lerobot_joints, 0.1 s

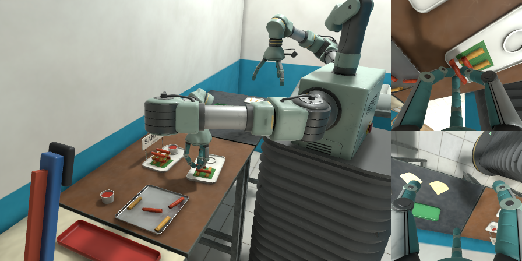R joints 105 63 -77 113 -130 145 87, 398 -338 271, 0 0 -100, 0 100 0, 142, tips 0 -82 147, 71 41 147, -71 41 147. L joints 94 45 -104 123 -125 102 -24, 402 214 62, -2 9 -100, 33 -94 -9, 10, tips 0 16 147, 10 -7 145, -8 -7 145. Torso joints 317. Base. Camera -164 933 628, 57 -71 -42, -78 -63 1
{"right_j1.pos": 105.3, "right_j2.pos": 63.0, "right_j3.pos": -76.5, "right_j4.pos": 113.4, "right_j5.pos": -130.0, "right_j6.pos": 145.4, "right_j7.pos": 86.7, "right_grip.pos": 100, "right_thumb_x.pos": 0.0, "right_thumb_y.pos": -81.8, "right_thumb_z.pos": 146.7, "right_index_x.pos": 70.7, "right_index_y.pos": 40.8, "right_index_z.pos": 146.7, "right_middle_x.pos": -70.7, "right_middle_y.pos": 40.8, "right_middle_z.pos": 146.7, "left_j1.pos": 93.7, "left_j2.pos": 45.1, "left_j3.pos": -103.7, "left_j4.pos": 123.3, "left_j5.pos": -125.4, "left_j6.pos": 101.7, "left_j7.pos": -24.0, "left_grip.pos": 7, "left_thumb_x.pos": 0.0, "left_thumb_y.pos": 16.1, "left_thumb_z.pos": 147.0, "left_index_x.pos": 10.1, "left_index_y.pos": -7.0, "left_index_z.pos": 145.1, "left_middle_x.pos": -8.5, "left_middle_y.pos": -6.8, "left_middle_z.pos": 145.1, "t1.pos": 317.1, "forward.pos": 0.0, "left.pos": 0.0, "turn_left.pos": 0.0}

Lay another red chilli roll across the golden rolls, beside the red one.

{"right_j1.pos": 105.3, "right_j2.pos": 63.0, "right_j3.pos": -76.4, "right_j4.pos": 113.6, "right_j5.pos": -129.9, "right_j6.pos": 145.4, "right_j7.pos": 86.8, "right_grip.pos": 100, "right_thumb_x.pos": 0.0, "right_thumb_y.pos": -81.8, "right_thumb_z.pos": 146.7, "right_index_x.pos": 70.7, "right_index_y.pos": 40.8, "right_index_z.pos": 146.8, "right_middle_x.pos": -70.7, "right_middle_y.pos": 40.8, "right_middle_z.pos": 146.8, "left_j1.pos": 92.0, "left_j2.pos": 37.0, "left_j3.pos": -101.9, "left_j4.pos": 120.2, "left_j5.pos": -125.0, "left_j6.pos": 103.1, "left_j7.pos": -17.5, "left_grip.pos": 0, "left_thumb_x.pos": 0.0, "left_thumb_y.pos": 11.5, "left_thumb_z.pos": 145.2, "left_index_x.pos": 9.0, "left_index_y.pos": -5.0, "left_index_z.pos": 144.2, "left_middle_x.pos": -7.2, "left_middle_y.pos": -4.5, "left_middle_z.pos": 143.9, "t1.pos": 317.1, "forward.pos": 0.0, "left.pos": -0.1, "turn_left.pos": 0.0}
